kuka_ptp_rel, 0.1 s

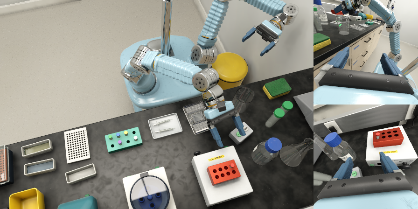R joints -36 31 5 52 135 -54 34, 657 26 1017, 85 19 -49, 16 -98 -9, 79. L joints 4 -28 -28 103 48 99 89, 272 312 974, 41 -89 -20, -91 -41 0, 94. Torso joints 250. Camera 907 -319 1912, -44 13 -89, 28 96 0

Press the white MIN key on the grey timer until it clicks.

R: PTP_REL {A1 -1.02, A2 1.73, A3 0.31, A4 -3.07, A5 0.83, A6 -4.74, A7 0.63}
R: GRIP(94.0)
